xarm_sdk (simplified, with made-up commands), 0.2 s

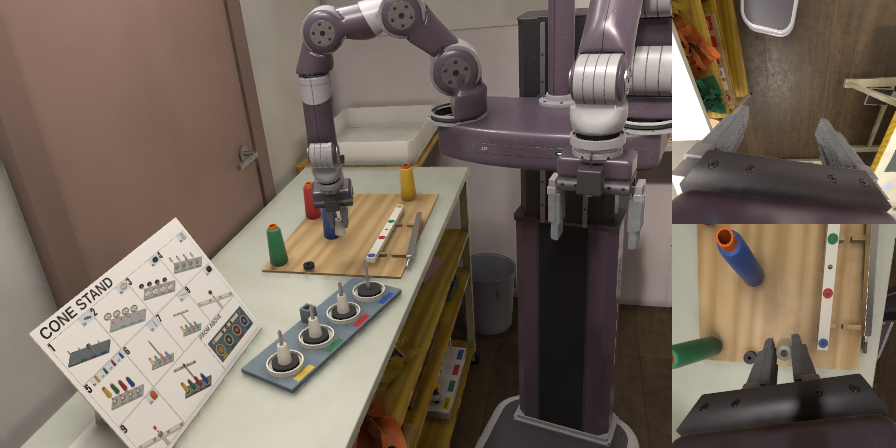R 127 -495 123, -31 -15 -94, -44 90 0, 23. L 458 180 346, 0 0 -100, 0 100 0, 94. Base. Camera 1331 353 795, -74 -53 -42, -52 84 -13
right.set_servo_cartesian([126.9, -495.0, 122.8, 179.8, -20.4, -153.8])
right.set_gripper_position(207)
left.set_servo_cartesian([458.1, 180.0, 346.5, 179.8, -0.1, 180.0])
left.set_gripper_position(850)
base.move(0.0, 0.0, 0.0)

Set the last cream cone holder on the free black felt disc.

right.set_servo_cartesian([175.7, -473.2, 130.7, 179.7, -19.9, -153.8])
right.set_gripper_position(170)
left.set_servo_cartesian([458.1, 180.4, 346.4, 180.0, -0.1, 180.0])
base.move(0.1, 0.0, 0.0)
